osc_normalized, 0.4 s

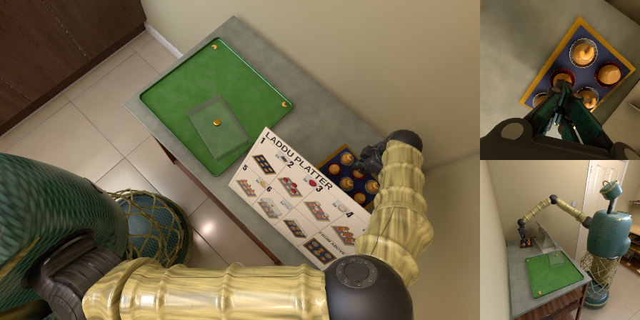R 794 -584 63, 1 0 -100, -99 -12 -1, 0. Base. Camera 327 -379 930, 25 15 -96, 63 -78 4

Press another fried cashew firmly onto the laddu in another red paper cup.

[0.019, 0.180, 0.201, -0.007, 0.007, 0.023, 0.55, 0.000, 0.000, 0.000]
